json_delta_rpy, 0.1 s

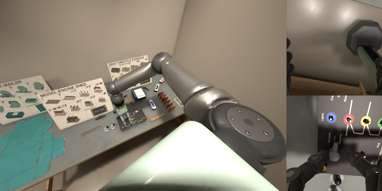R 516 -128 63, 1 -2 -100, -100 -1 -1, 12, tips 0 -16 145, 23 84 143, 0 14 146, -23 78 145. L 318 484 383, 0 0 -100, 0 -100 0, 126, tips 0 76 145, 23 -74 147, 0 -74 147, -23 -74 147. Base. Head -34 49. Camera 119 -43 742, 54 -37 -75, -57 -82 0

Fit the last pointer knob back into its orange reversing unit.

{"right": {"position": {"x": -0.1, "y": 0.0, "z": -0.4}, "grip": 0.00, "thumb": {"thumb_x": 0.0, "thumb_y": -4.8, "thumb_z": 2.0}, "index": {"index_x": 0.0, "index_y": -1.7, "index_z": 1.2}, "middle": {"middle_x": 0.0, "middle_y": 7.3, "middle_z": 3.4}}}
